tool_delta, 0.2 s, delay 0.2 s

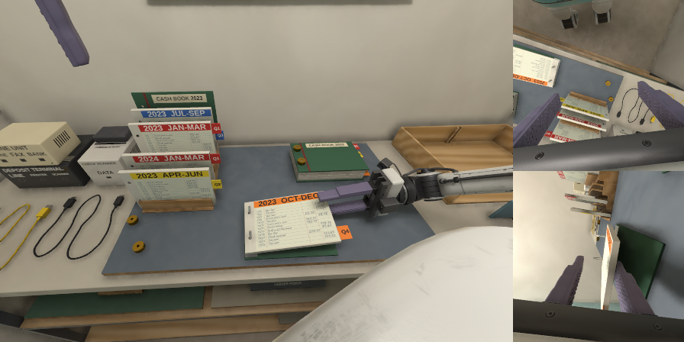R 162 398 302, -98 16 -9, 16 99 1, 49. L -202 36 145, 0 100 0, -87 0 -50, 128. Base. Head -30 43. Camera 493, 0 69 73, 100 0 0

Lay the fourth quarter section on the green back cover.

R499499500501500500571 L500500500 E501500
